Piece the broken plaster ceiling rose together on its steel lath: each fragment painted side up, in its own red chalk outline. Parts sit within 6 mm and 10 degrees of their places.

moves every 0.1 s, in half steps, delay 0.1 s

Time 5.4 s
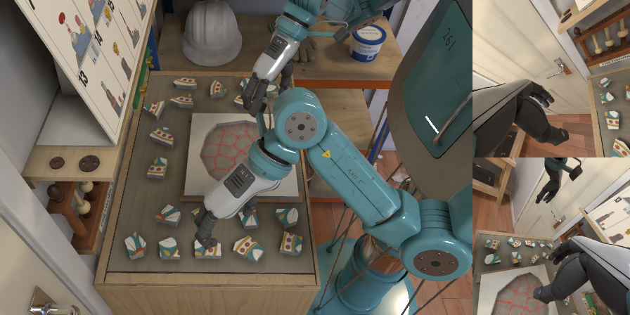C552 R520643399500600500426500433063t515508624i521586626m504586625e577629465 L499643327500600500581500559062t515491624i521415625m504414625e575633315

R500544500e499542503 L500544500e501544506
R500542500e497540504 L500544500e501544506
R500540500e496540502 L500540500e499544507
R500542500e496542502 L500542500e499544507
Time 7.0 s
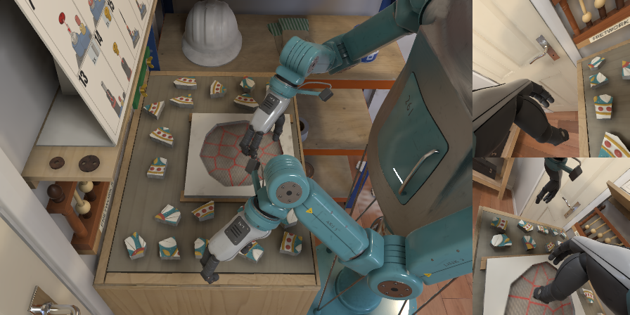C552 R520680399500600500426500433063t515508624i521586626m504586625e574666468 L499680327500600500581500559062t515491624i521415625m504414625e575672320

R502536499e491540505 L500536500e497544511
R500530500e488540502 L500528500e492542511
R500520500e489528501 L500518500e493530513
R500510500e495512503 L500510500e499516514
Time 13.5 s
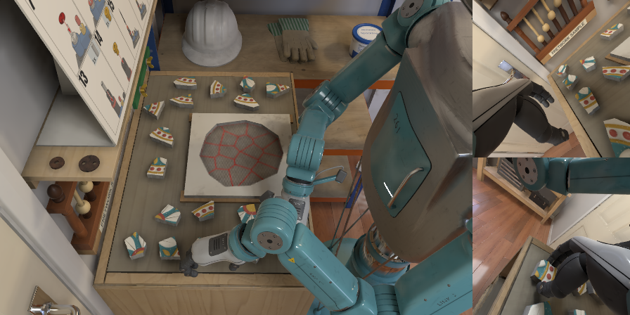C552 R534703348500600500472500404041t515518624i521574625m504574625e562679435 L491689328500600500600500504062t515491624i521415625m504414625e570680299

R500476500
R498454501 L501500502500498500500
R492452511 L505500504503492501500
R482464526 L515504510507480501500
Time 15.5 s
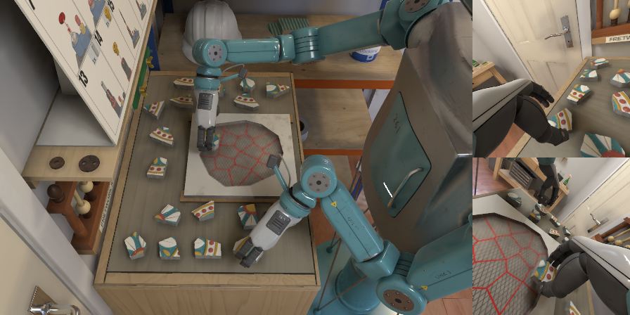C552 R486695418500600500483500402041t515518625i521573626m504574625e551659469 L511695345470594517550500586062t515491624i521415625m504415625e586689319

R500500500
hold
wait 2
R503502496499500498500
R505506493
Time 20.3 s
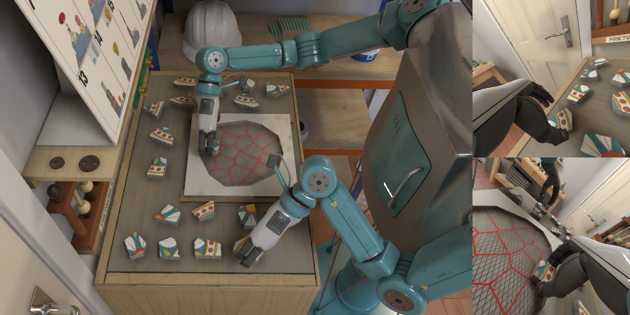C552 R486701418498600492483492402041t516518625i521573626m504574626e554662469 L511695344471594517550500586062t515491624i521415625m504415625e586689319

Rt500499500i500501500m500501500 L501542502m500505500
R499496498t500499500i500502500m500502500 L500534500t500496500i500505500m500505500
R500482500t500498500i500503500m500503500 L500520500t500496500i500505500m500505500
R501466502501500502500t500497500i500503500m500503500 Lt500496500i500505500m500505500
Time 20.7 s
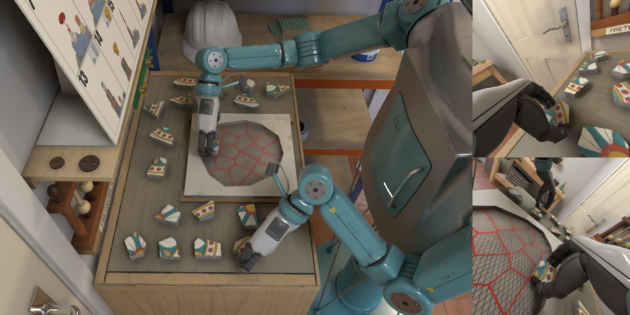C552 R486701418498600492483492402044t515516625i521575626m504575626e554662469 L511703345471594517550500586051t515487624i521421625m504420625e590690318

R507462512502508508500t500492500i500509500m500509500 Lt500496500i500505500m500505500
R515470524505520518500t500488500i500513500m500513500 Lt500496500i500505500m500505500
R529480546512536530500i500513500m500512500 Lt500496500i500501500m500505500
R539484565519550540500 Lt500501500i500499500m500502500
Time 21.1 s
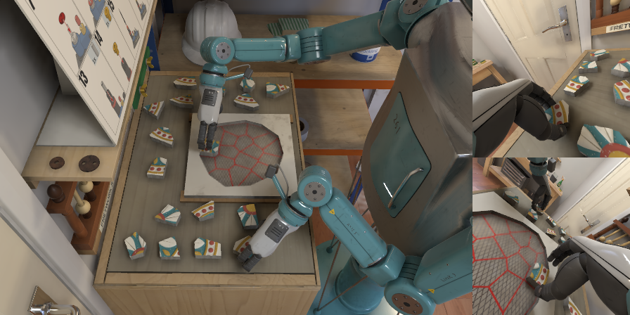C552 R487694421491599495477493403060t515509625i521583626m504584626e558662474 L511704345471594517550500586041t515483625i521426625m504427625e591690318

R548488577520558537500i500503500e607510574 Lt500496499i500502499
R550490582520564528500e599508554 Lt500491499i500506499m500502499
R548494590510568510500e581502538
R545498596495570491500 Lt500491499m500503499
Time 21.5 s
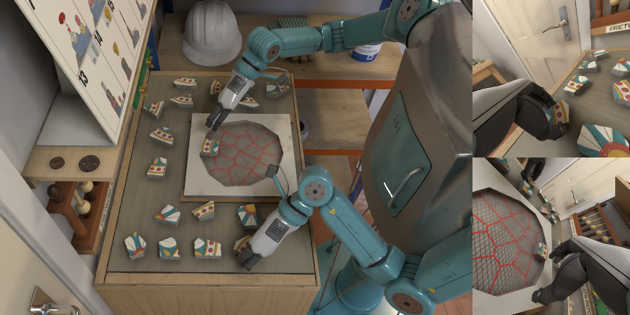C552 R496691438469593518440496420073t515503624i521591626m504591626e579664490 L511704345471594517550500586040t515482624i521427625m504428626e591690318

R542508600477568478500
R540518601460566471500 Li500506499
R533522582459554474500 L498484501498502501500
R521522552471534484500 L496462500496504502500
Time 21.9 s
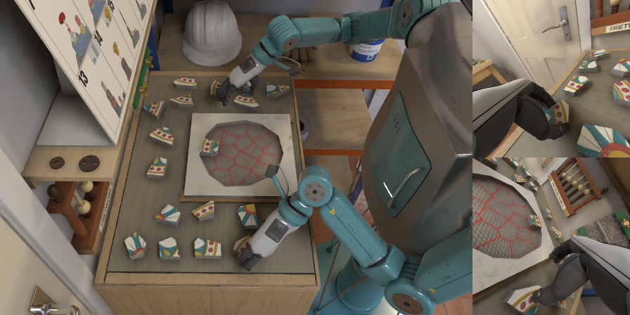C552 R506693458491599514409497460073t515503624i521591626m504591626e594662496 L511704345471594518550500586039t515482625i521427625m504428625e591690318

R510518527485516492500 L493452504496512502500
R503510510494506497500 L494458510498522501500e478492484
L501472522498544501500e488496465
L505486540500572500500e500498448
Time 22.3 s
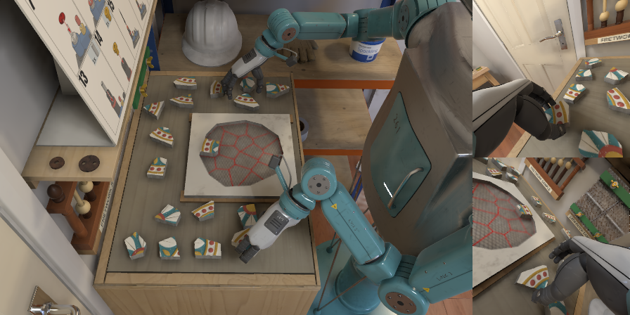C552 R510697466500600500403500476073t515503624i521591626m504591626e599661497 L510696346471594518558502581039t515482625i522427625m504428625e587689317

L510496553502590499500e489490420
L512498557501594497500e475478411
L513500559501596497500e468474427
L512500561503598496500
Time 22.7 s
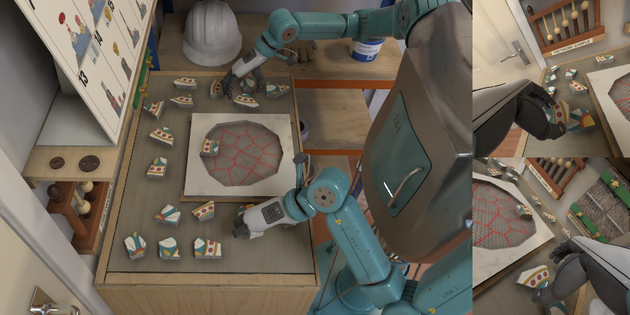C552 R510697465500600500403500476073t515503624i521591626m504591626e599661497 L513694357487594531594502534039t515482625i522427625m504428625e583687302

R500500500 L511500562503598496500
L506498562501600497500
L506500562502600499500
L505498565502600499500
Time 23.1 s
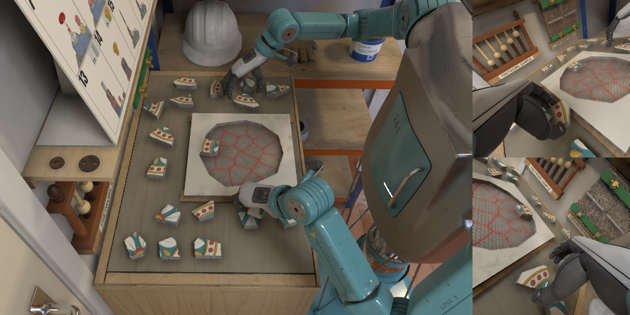C552 R510696465500600500403500476073t515503624i521591626m504591626e599661497 L516694370513594530593499463039t515482625i522427625m504428625e573680294

L506498567502600499500
L507498569502602499500
L509498568502602499500e425450592
L509498568502600499500
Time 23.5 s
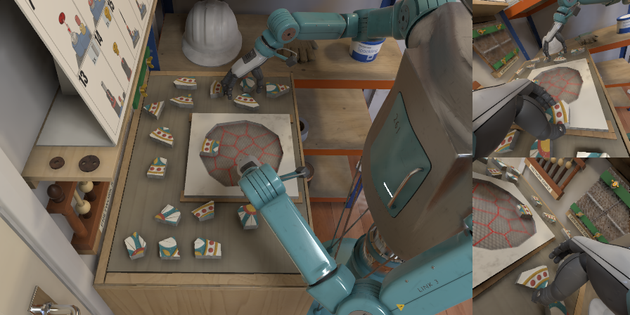C552 R510697465500600500403500476073t515503624i521591626m504591626e599661497 L519694383531594513542499409039t515482625i522427625m504428625e556670302

L511500564502594499500t502492499i499505499
L512500557500584500500e448416607
L510504549501572502500e461406600
L504508532501552502500e480426586
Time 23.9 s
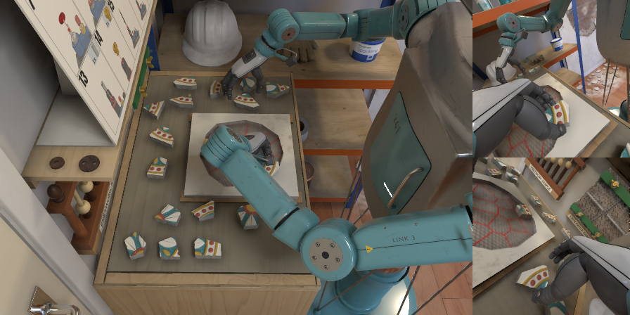C552 R510697465500600500403500476073t515503624i521591626m504591626e599661497 L522694396534594490474500403039t516482625i521427625m504428625e543656326

L501510520501532502500e495454564
L499506507500514500500
hold
hold
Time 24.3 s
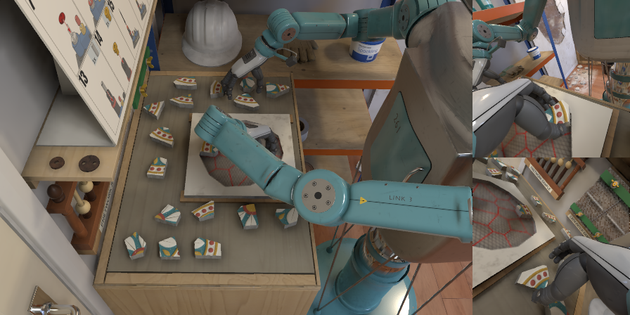C552 R510697465500600500403500476073t515503624i521591626m504591626e599661497 L522695401529594482449500414039t516482625i521427625m504428625e541644340

L500502500
Lt499492498
L497504504501502502500
L496506505501504502500
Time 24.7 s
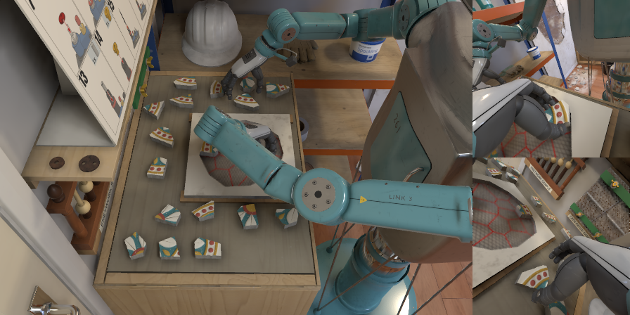C552 R510697465500600500403500476073t515503624i521591626m504591626e599661497 L522696401529594482449500414039t516482624i521427625m504428625e541644340

L497512504
L499516503e501492511
L500520500e499494507
L501520497e498500505
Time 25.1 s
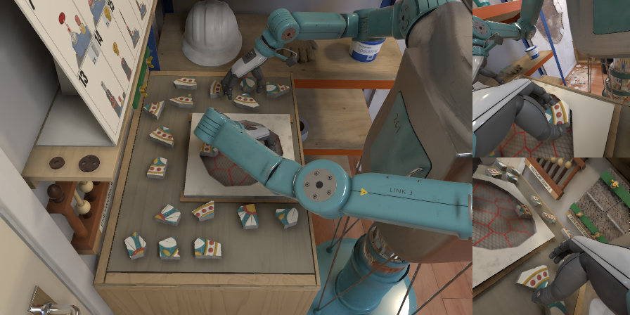C552 R510697465500600500403500476073t515503624i521591626m504591626e599661497 L522699402528594482447500415039t515482624i521427625m504428625e542643343

L502520499e502504504
L502514499e502502504
Le501500502
hold
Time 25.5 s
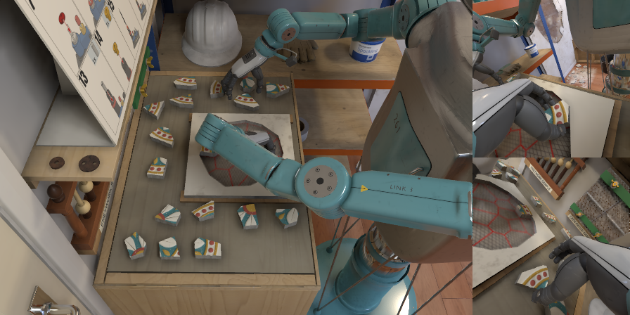C552 R510696465500600500403500476073t515503624i521591626m504591626e599661497 L522702401528594482447500415039t515482624i521427625m504428625e542643344

L500502500
hold
L500500500
R500504500t500503500i500498500m500497500 Lt501494500i500503500
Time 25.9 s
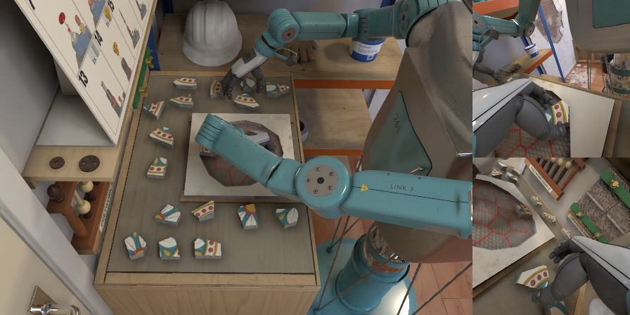C552 R510697465500600500403500476073t515503624i521591626m504591626e599661497 L522702401528594482447500415039t515482624i521428625m504428625e542643344

R500518500t500505500i500496500m500495500 Lt500498500i500501500m500501500
R500530500 Lt500501500i500499500m500499500
R500532500t500504500i500496500m500495500 Lt500501500i500499500m500498500
R500526500t500504500i500496500m500495500 L500496500t500502500i500498500m500498500
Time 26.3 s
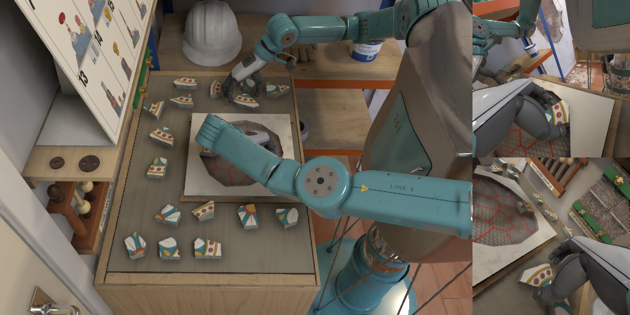C552 R510701465500600500403500476065t515507624i521587626m504586626e600662496 L522702401528594482447500415042t515483624i521427625m504427626e542643344

R500514500t500504500i500496500m500495499 L500478500t500502500i500497500m500497500e487486484
Rt500504500i500496500m500494499 L498460496t500506500i500493500m500492500e480478472
Rt500504500i500496500m500494500 L492460484501498502500i500493500m500491500e477480458
Rt500504500i500495500m500495500 L481470465503494505500i500494500e476488438
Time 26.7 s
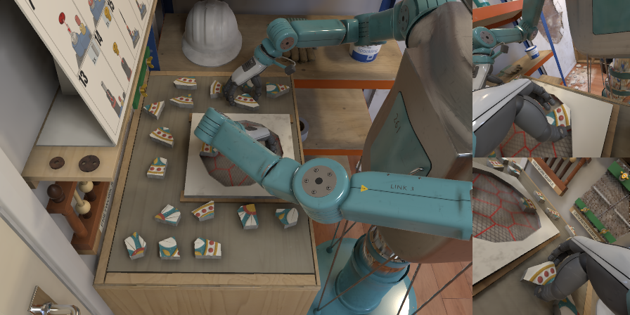C552 R510703465500600500403500476055t515511624i521583626m504580625e600664496 L521697401528594482447500415051t515487624i521422625m504421626e540640341

Rt500499500i500495500m500501500 L459482431506488511500t500501500
Ri500495500m500501500 L442492399509484513500
Rt500503500i500499500m500498500 L434498384510482515500
Rt500509499i500498499m500496499 L430500381509482518500
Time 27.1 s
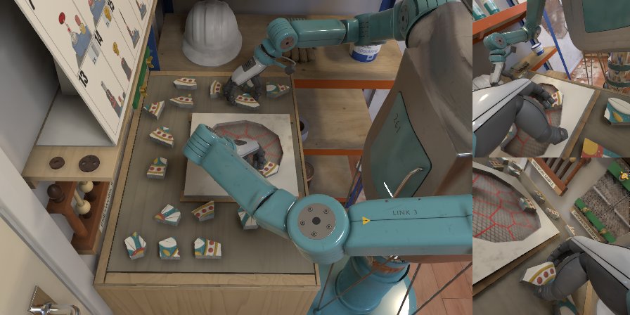C552 R510703465500600500403500476053t515510625i521578626m504579625e600664496 L511693385521597489456500410057t515489624i521417625m504417626e535639322

Rt500511499i500497499m500496499 L430500381508482519500
Ri500495499m500496499 L432500380506482520500
L434504384506482520500
R500494500i499495500 L437508395505482518500
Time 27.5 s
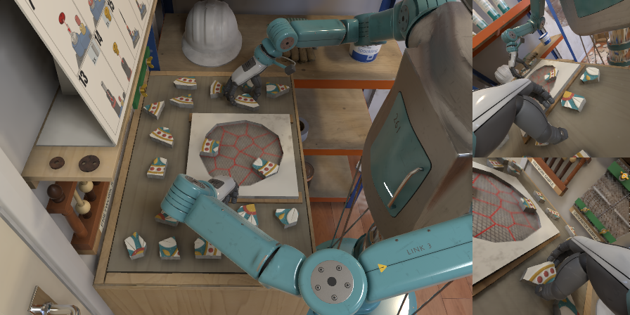C552 R510703465500600500403500476050t515513624i522579625m504578625e601664496 L496694359508600497468500405057t515489624i521417625m504417626e537640300

R500474500 L456514426504488512500
R498454496500502500500 L476518459501494506500
R497454486 L489512483
R492464468500506500500
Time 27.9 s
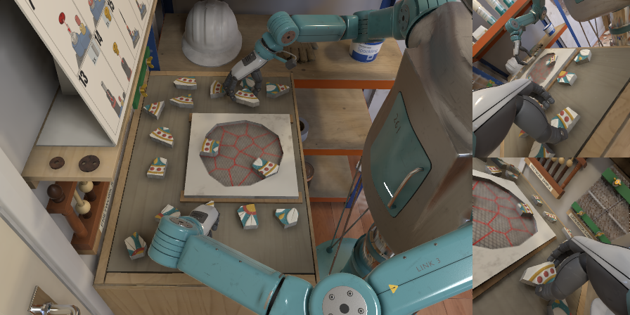C552 R509697465500600500403500476050t515513624i521578625m504577625e599662497 L487697346501600500476501403057t515489624i521417625m504417626e540641292

R485480433500510500500e455532467
R477492401500514500500
R473498385500516500500
R472498384500518500500
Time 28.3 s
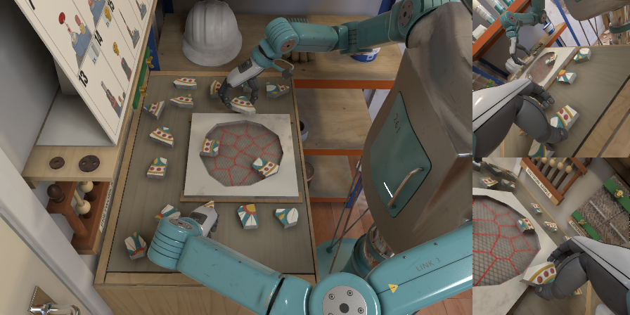C552 R506693449500600500401500484050t515513624i521578625m504577625e590668491 L487697345501600500476500403057t515489624i521417625m504417626e540641292

R474498383498518501500
R473498381498518501500
R473500381500518500500
R474500383500516500500
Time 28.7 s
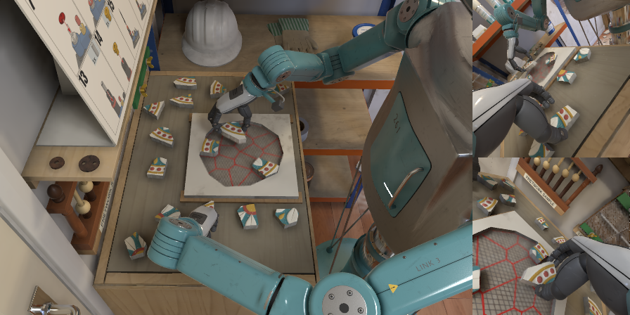C552 R499693423500600500400500498050t515513624i521578625m504577625e574676471 L487697345501600500476500403057t515489624i521417625m504417626e540641292

R475502384500516500500
R477504397500516500500
R483506425499510503500e470490444
R491508457499506503500e479486482
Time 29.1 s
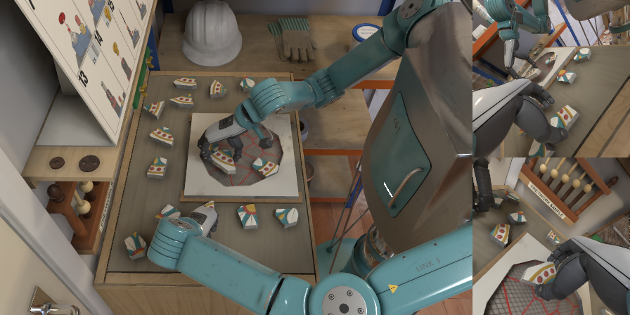C552 R494694400500600500401500510050t515513624i521578625m504577625e562678449 L487697345501600500476500403057t515489624i521417625m504417626e540641292

R497506486e488492499
hold
R500500500
hold
hold
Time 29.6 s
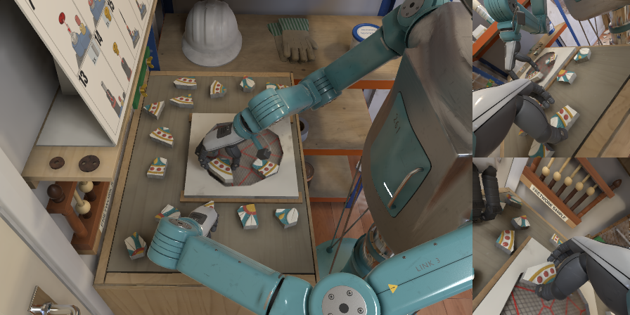C552 R493695396499600500401499512050t515513624i521578625m504577625e559676446 L487697345501600500476500403057t515489624i521417625m504417626e540641292

R500504504499498498500
R499508507499496498500
R500512504501498502500
R501516502
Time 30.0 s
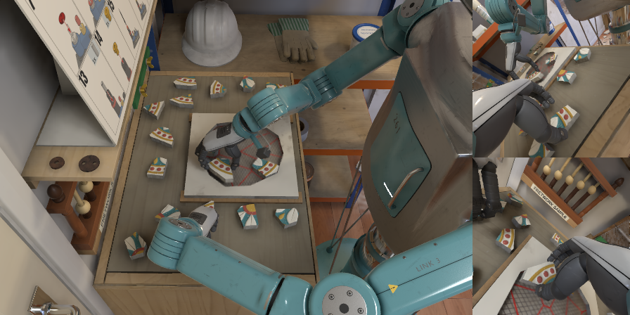C552 R493696397500600500401500510050t515513624i521578625m504577625e560676447 L487697345501600500476500403057t515489624i521417625m504417626e540641292

R502518499501500506500
R501518497501500506500
R503516496501500506500
R501512497500500504500
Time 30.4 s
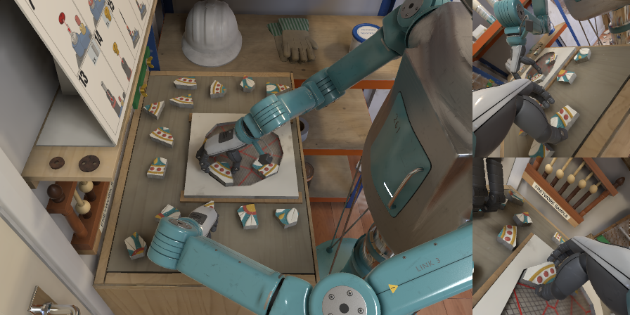C552 R493700397496600501401496510050t515513624i521578625m504577625e562678448 L487697345501600500476500403057t515489624i521417625m504417626e540641292

hold
R500502500
hold
hold
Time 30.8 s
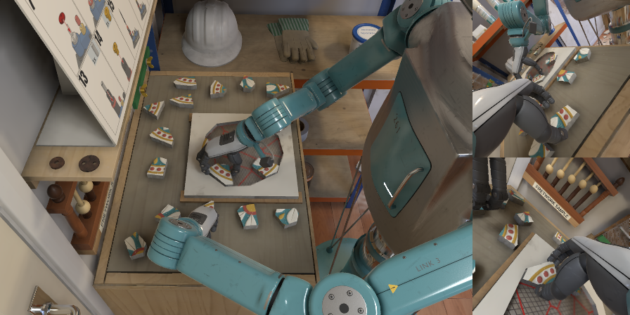C552 R493701397495600501401495510050t515513624i521578625m504577625e563679448 L487697345501600500476500403057t515489624i521417625m504417626e540641292

Rt500506500i500496500m500497500 L500516500501498502500t500496500i500504500m500504500e503502496
R498500501t500502500i500499500m500499500 L502534499t500494500i500505500m500505500e504508500
Rt500499500i500501500m500501500 L502536499i500505500m500505500
R498498501t500499500i500502500m500502500 L500530500t500495500i500505500m500505500
